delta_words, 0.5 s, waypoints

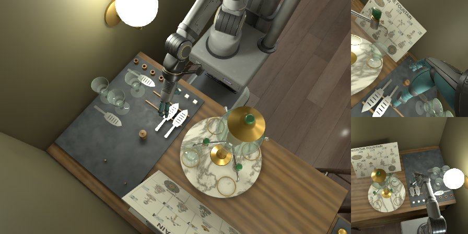R -15 816 347, 12 99 -3, -52 4 -85, 81, tips 12 -10 103, 20 88 105, 6 89 105. Base. Camera 1044, 0 94 34, 100 0 0

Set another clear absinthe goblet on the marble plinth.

R left 89 away 53 tipaway 16 cw 9 tipleft 23t500500500i500501500m500499500 B500500500
